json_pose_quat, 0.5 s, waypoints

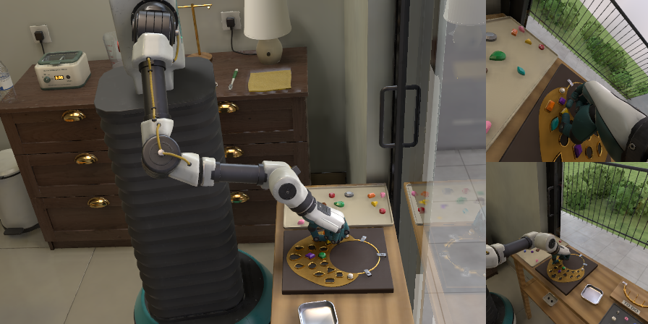R 387 -507 24, 0 0 -100, 98 -19 0, 4, tips 17 33 107, 19 59 108, 6 45 64, -10 42 57, -22 41 52. Base. Camera 147 -1714 1086, 3 84 -54, 99 -10 -10
{"arm": {"position": [0.387, -0.507, 0.024], "rotation": [0.000, 0.773, 0.635, -0.002], "gripper": 0.004, "thumb": [0.017, 0.033, 0.107], "index": [0.019, 0.059, 0.108], "middle": [0.006, 0.045, 0.064], "ring": [-0.010, 0.042, 0.057], "little": [-0.022, 0.041, 0.052]}, "base": [0.000, 0.000, 0.000]}

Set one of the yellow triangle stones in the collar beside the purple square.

{"arm": {"position": [0.385, -0.510, 0.022], "rotation": [0.000, 0.795, 0.606, -0.001], "gripper": 0.000, "thumb": [0.018, 0.035, 0.105], "index": [0.019, 0.055, 0.106], "little": [-0.021, 0.040, 0.053]}}
